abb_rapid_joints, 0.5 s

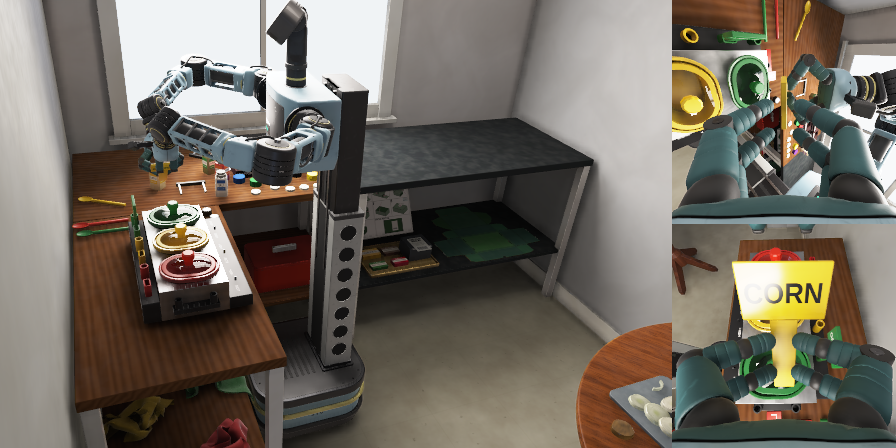R joints 95 45 -101 107 -59 45 -132, 453 -2 259, -1 71 -70, 100 0 -1, 13, tips 19 -15 108, 19 15 108, -19 15 109, -19 -15 108. L joints 103 57 -95 109 -51 59 -46, 453 73 343, 0 -71 -71, 0 -71 71, 20, tips 19 18 131, 19 -18 131, -19 -18 131, -19 18 131. Torso joints 752. Base. Camera 576 1622 1013, -34 -80 -49, -93 35 6
T_ROB_R: MoveAbsJ [95.3,45.0,-100.6,107.1,-59.3,44.8,-132.4], vmax, fine, tool0;
T_ROB_R: g_MoveTo 13.3;
T_ROB_R: Set_thumb [18.6,-14.7,108.3];
T_ROB_R: Set_index [18.6,14.9,108.2];
T_ROB_R: Set_middle [-18.6,14.8,108.8];
T_ROB_R: Set_ring [-18.6,-14.7,108.3];
T_ROB_L: MoveAbsJ [102.9,56.7,-94.6,108.5,-51.0,59.4,-45.6], vmax, fine, tool0;
T_ROB_L: g_MoveTo 19.9;
T_ROB_L: Set_thumb [18.7,17.7,130.6];
T_ROB_L: Set_index [18.6,-18.4,130.9];
T_ROB_L: Set_middle [-18.6,-18.3,130.7];
T_ROB_L: Set_ring [-18.6,18.0,130.9];
Set_torso [752.4];
Set_base [0.0,0.0,0.0];

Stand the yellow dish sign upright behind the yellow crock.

T_ROB_R: MoveAbsJ [95.4,45.1,-100.6,107.2,-59.4,44.8,-132.2], vmax, fine, tool0;
T_ROB_R: g_MoveTo 0.0;
T_ROB_R: Set_thumb [18.6,-13.0,107.4];
T_ROB_R: Set_index [18.6,11.5,106.3];
T_ROB_R: Set_middle [-18.6,11.8,106.8];
T_ROB_R: Set_ring [-18.6,-12.0,106.3];
T_ROB_L: MoveAbsJ [100.6,52.0,-96.6,109.0,-55.1,54.1,-42.8], vmax, fine, tool0;
T_ROB_L: g_MoveTo 20.0;
T_ROB_L: Set_thumb [18.7,18.1,130.6];
T_ROB_L: Set_index [18.6,-18.4,131.0];
T_ROB_L: Set_middle [-18.6,-18.0,130.6];
T_ROB_L: Set_ring [-18.6,18.2,131.0];
Set_base [-0.1,0.2,0.0];
